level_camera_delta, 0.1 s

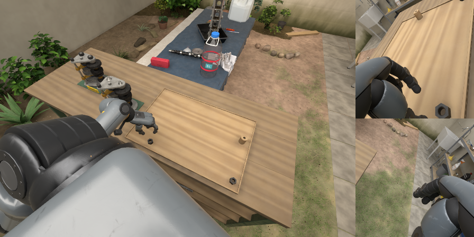R 576 390 -14, 0 100 0, 68 0 73, 96, tips 17 -13 122, 29 106 123, 6 107 125, -18 107 121. L -140 636 388, 2 100 0, -96 2 -28, 22, tips 16 -20 123, 26 -73 125, 6 -44 75, -13 -40 67. Base. Head 43 54. Camera 721, 0 81 59, 100 0 0

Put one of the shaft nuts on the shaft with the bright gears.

R500500501t500500500 L498517492499502500501t500500500i500501500m500500500r500500500 B500500500
